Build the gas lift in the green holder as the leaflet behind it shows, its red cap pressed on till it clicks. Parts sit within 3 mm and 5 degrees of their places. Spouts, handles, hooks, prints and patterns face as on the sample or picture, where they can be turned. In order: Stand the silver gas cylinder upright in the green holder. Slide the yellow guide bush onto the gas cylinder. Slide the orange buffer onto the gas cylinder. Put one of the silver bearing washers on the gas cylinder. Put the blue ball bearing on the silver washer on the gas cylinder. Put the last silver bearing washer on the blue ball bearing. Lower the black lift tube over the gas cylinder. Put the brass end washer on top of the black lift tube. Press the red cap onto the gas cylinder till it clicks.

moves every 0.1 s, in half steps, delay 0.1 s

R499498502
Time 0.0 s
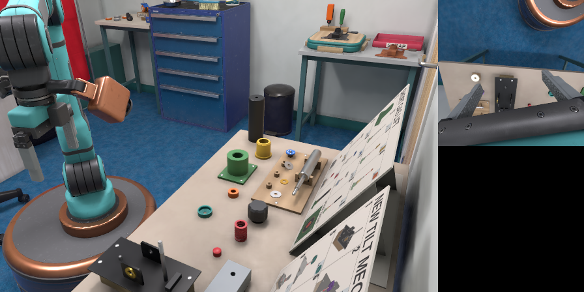C530 R415590396500600500518500598110

R504498505
R511498508
R525502516500502500500
R543508522500504500500
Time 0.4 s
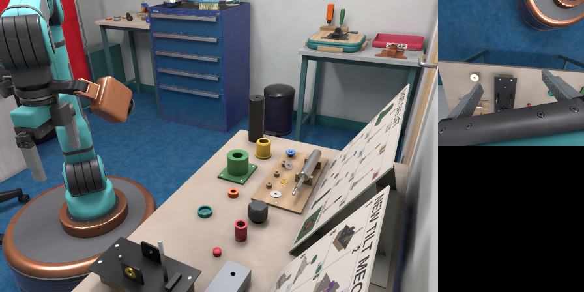C530 R417590397500600500519500598110

R563514532499508502500
R582520541500516503495
R596524549502526504500
R605528550502534504490
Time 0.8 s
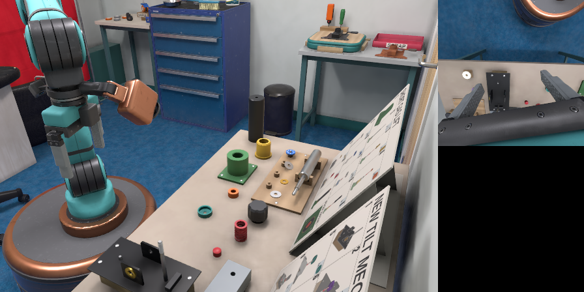C530 R431594403498600501528500596105

R606528552502540507500
R608528553502544507492
R607528554504546505500
R607528554504546505491
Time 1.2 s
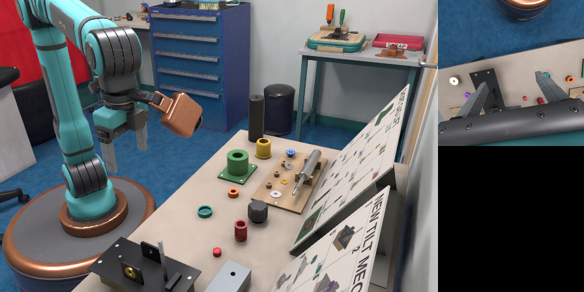C530 R448599411494600503549501587088

R605528553506544505500
R606528552506544505491
R607526554506544505500
R607526554506544505492
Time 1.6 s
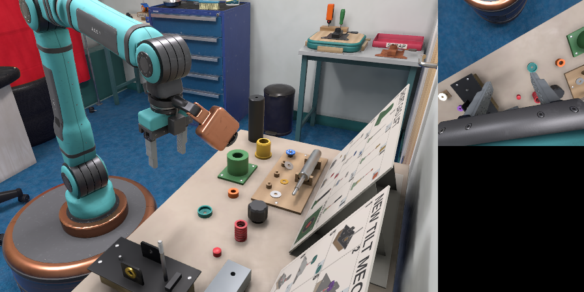C530 R468605420491599508572500570070

R607528554508544503500
R608528553506544502491
R608528553506546502500
R608526556508546503496
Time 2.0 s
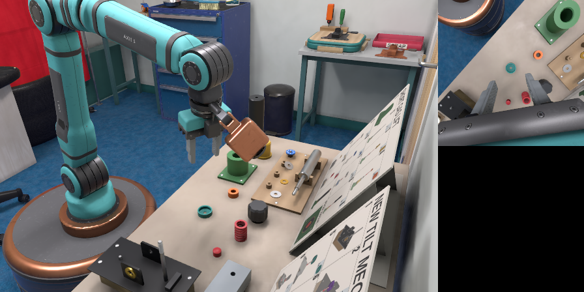C530 R488610430492599514588501547053

R609526554509544502500
R609528554509544502500
R608528553507544500500
R608528553508546499500
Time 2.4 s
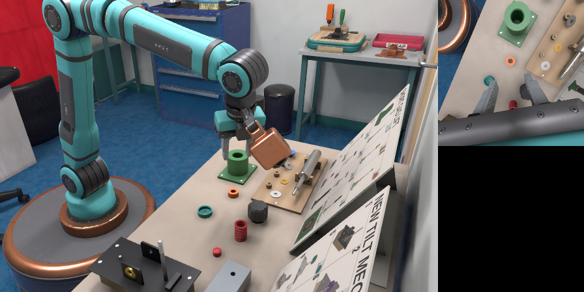C530 R510616440495598522599501517049

R608528553508544499500
R608528553508544499500
R609530554508544499500
R611530552510546497500
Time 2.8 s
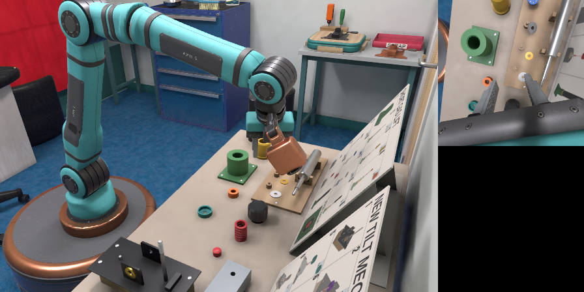C530 R528621449501597526600501493049

R606530552508544496500
R601532548508542496500
R588530543507536498500
R572528534505530496500
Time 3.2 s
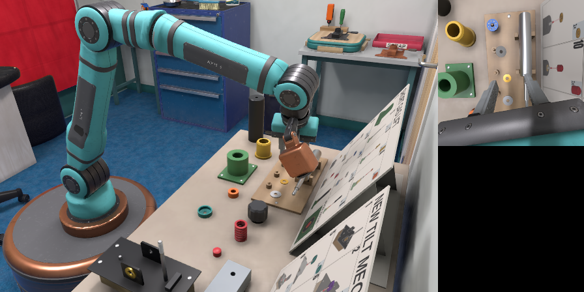C530 R549628458511595530593501463049

R549522524504522495500
R530516517502516497500
R514508511
hold
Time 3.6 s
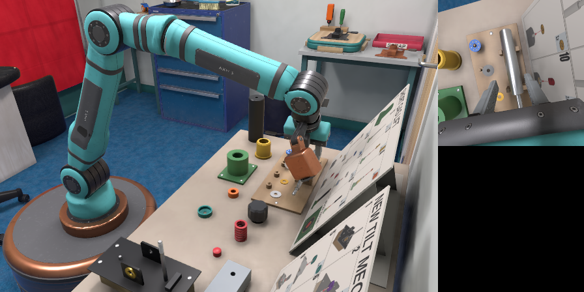C530 R556632462516594530588500453049

hold
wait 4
R496496502
hold
hold
